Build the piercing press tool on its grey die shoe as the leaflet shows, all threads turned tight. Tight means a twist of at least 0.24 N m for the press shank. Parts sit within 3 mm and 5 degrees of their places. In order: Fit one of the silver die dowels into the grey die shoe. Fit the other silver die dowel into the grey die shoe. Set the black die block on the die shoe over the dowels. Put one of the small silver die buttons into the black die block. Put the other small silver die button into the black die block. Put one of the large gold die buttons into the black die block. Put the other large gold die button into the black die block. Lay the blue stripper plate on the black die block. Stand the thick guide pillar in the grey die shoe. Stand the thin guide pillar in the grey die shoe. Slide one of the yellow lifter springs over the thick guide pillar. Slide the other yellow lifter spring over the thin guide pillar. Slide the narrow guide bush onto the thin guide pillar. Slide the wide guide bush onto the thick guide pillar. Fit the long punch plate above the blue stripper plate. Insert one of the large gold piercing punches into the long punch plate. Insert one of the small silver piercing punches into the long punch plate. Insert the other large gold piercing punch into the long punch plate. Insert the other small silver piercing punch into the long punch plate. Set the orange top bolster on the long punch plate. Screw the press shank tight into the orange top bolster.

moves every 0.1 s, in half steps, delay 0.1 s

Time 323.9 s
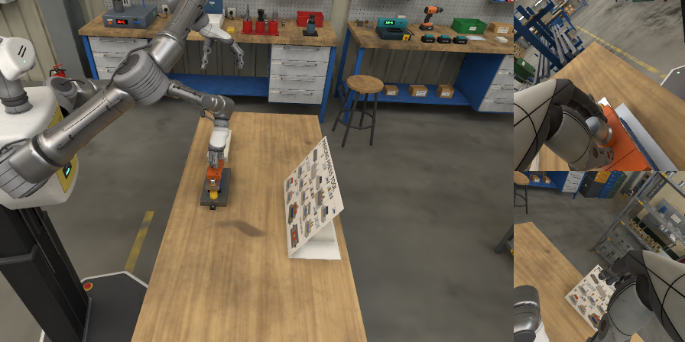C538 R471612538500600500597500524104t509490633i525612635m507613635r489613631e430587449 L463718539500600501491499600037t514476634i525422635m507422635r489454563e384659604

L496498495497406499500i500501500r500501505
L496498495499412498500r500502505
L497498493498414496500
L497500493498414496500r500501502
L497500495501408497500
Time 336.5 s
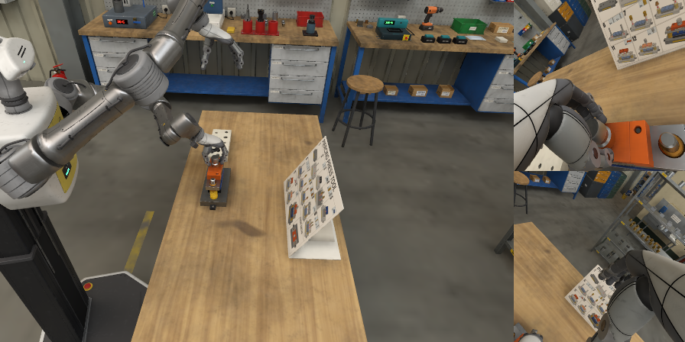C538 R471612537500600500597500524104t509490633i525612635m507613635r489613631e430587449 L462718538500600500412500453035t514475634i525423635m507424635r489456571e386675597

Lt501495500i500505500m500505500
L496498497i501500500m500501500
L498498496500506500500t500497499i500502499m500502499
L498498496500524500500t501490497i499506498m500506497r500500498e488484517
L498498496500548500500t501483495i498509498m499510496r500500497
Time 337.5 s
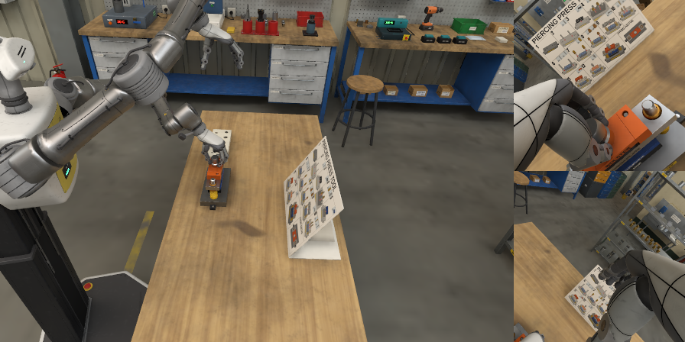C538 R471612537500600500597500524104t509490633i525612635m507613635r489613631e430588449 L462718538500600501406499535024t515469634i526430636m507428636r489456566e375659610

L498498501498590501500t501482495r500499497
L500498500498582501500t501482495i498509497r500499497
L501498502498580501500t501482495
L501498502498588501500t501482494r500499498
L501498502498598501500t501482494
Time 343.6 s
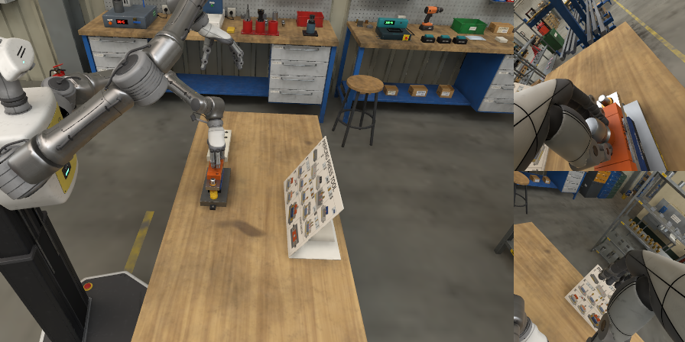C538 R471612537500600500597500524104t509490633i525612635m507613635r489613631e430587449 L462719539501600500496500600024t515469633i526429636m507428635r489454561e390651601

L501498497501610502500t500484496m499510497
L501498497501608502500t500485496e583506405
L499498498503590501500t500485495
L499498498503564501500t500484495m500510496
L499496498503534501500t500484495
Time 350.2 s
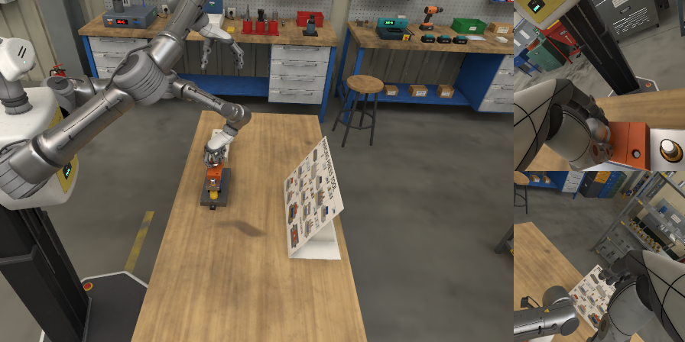C538 R471612537500600500597500524104t509490633i525612635m507613635r489613631e430587449 L462719539499600499581501558027t515470634i526428636m506427636r489454560e406651582

L497498499502424499500m500499500
L497498499500400500500t500503500i500497500m500498500e443494570
L495496498499390498500t499505500i500494500m501494500r500501503
L495496498499390498500m501496499r500502506
L494498496499392498500r500503507e434474561
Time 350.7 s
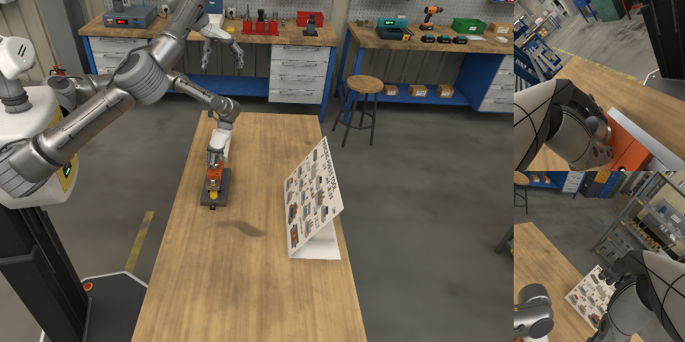C538 R471612537500600500597500524104t509490633i525612635m507613635r489613631e430587449 L462719539499600501515499599036t515474634i526422636m506423636r489454562e391647600

L498496496498396496500i500501499r500502507
L497496495498410496500
L495496494496422497500i500501500r500500503
L495498494496430497500
L494500492498430496500
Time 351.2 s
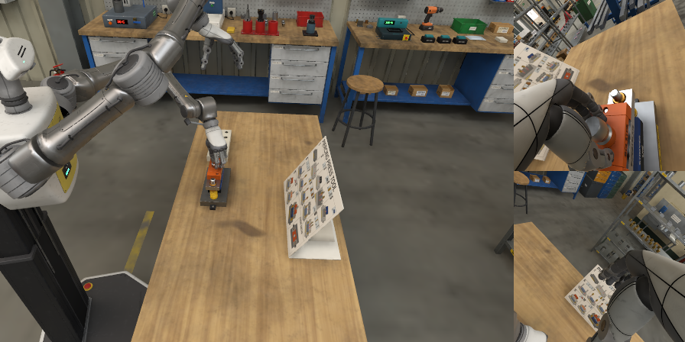C538 R471612537500600500597500524104t509490633i525612635m507613635r489613631e430587449 L462719539499600501437499577038t514476634i526422635m507422635r489457570e380640609

L497500493499420498500m500501501
L498498492499408498500
L499498494501398497500
L499498494501396497500e535562467
L501498493501412497500
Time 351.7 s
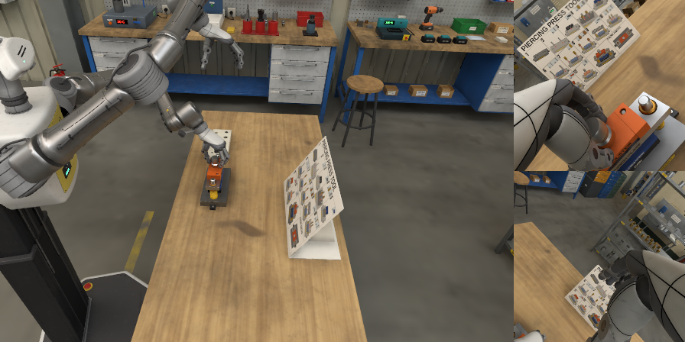C538 R471612537500600500597500524104t509490633i525612635m507613635r489613631e430587449 L462719539499600499400499507037t514476634i526422636m507423636r489457571e380657607

L502498495503434496500
L498498496504464498500
hold
hold
hold
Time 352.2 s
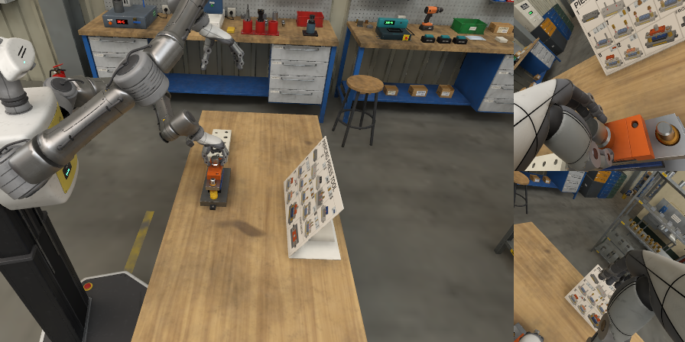C538 R471612537500600500597500524104t509490633i525612635m507613635r489613631e430587449 L462719538500600500405500468037t514476634i526422636m507423636r489457571e385661603

Lt500499501i500503500m500503500
Lt501496501i500506500m500506500
Li500506500
L496498497500502500500t501494500i500506500m500506500
Lt500497499i500501499m500502499
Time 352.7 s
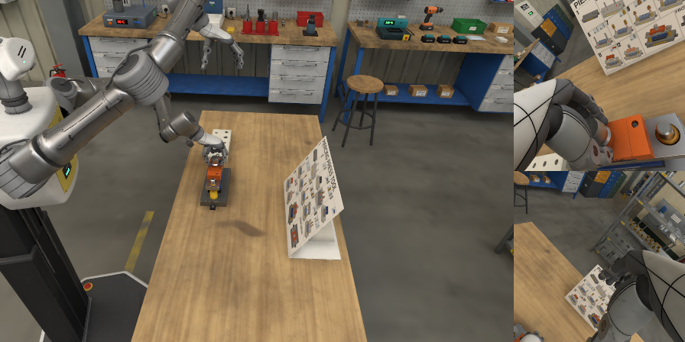C538 R472612537500600500597500524104t509490633i525612635m507613635r489613631e430587449 L462719538500600500405500468029t515473635i526428636m507428636r489457571e385661603

L496498497500506500500t501492498i499503499m500504498r500499499
L496498497500524500500t501487496i499506498m500507497r500500497
L497498499500548500500t501487496r500500497e476476523
L497498499500578500500t501487496i499507498m500508497r500500497
L497498499500600500500t501485496i499507498m500509497r500500497
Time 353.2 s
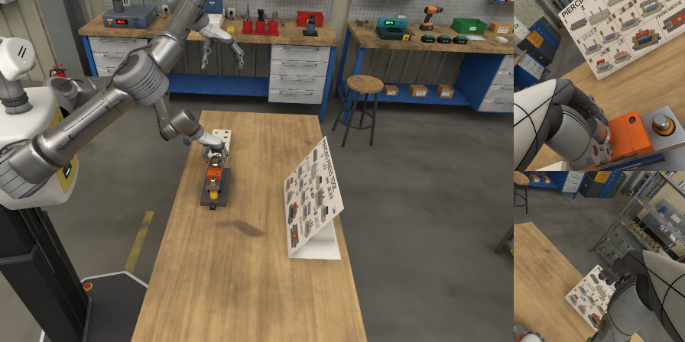C538 R471612537500600500597500524104t509490633i525612635m507613635r489613631e430587449 L462719538500600501400500494025t515470634i526429635m507428635r489457568e380656608

L497498499498602501500t501484496i499508498r500500497
L497498499498598501500t501483495i499509498m500510496r500500497e506412504
L497498499497586499500t501483495r500499497
Re501506506 L498496501497574499500t501483495r500499497e529436482
L501496502500568500500t501483495
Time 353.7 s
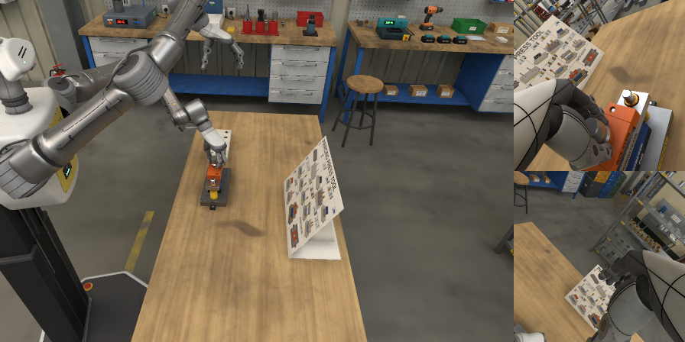C538 R472612537500600500597500524104t509490633i525612635m507613635r489613631e430588449 L462719539500600501426500567024t515469634i526430635m507429635r489456564e379640609

L500498500501570502500t501483495r500499498
L500496500501582502500t501483495
L500496500499594503500t501483495i498509497r500498499
L500496500498606501500t500484495
L499496498500612500500t500484495e582538422
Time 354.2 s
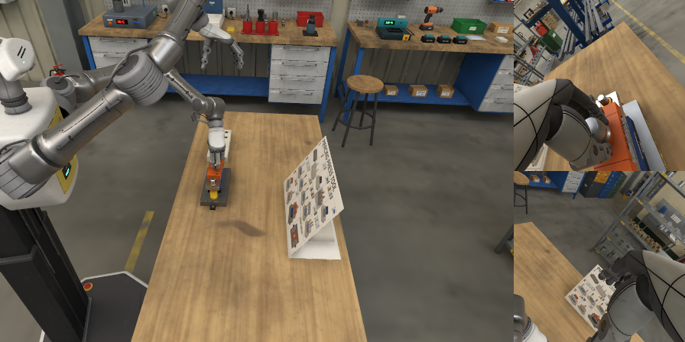C538 R471612537500600500597500524104t509490633i525612635m507613635r489613631e430588449 L462719539500600500498500600024t516468633i526429635m507428635r489454560e391645600

L501496497501614502500t500485495i498510497m499511496
L501496497503610501500t500485495e584516402
L499496498503592501500t500485496
L499496498503570501500t500485496
L499496498504540503500t500484495
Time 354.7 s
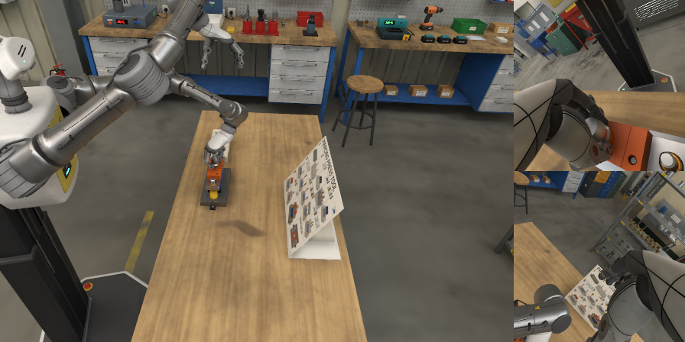C538 R472612537500600500597500524104t509490633i525612635m507613635r489613631e430587449 L462719539501600498579500561024t515469633i525429635m506428635r489453560e407649582

Lt500484495
Lt500484495
Lt500484495
Lt500487497i499508498m500508497
Lt500495499i500503499m500503499
L497496499500496500500t500501500i500499500m500499500
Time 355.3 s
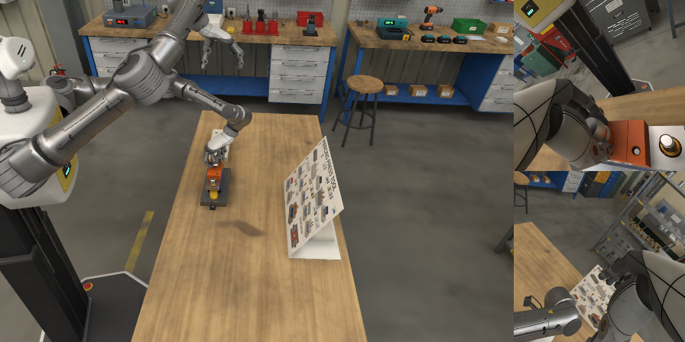C538 R471612537500600500597500524104t509490633i525612635m507613635r489613631e430587449 L462719539499600500586501551025t515469634i526428635m506428635r489453560e408649579

L497496499500478500500
L497496499502456499500t500501500i500499500e484496526
L497498499502428499500m500500499
L495498498499404498500t500502500i500498500m500498500e445492571
L496496500499392498500t499504500i499496500m500496500
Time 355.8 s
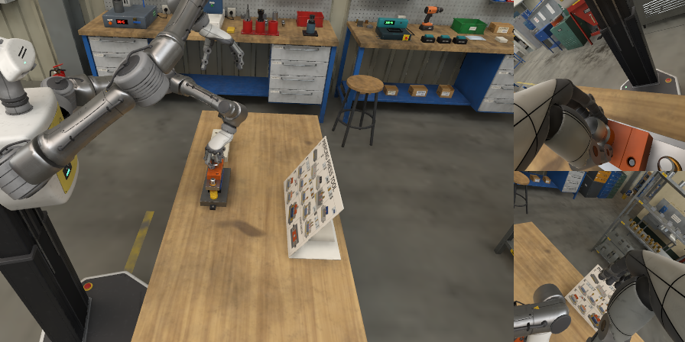C538 R471612537500600500597500524104t509490633i525612635m507613635r489613631e430587449 L462719539500600501551499586029t515471634i526426635m506425635r489453560e400648590

L496496500497388499500e429478574
L496498497497390499500i500499500r500501501
L497498495499396498500r500502505
L497496495498408496500t500501500r500501506
L496496495498420496500t500501500r500501506
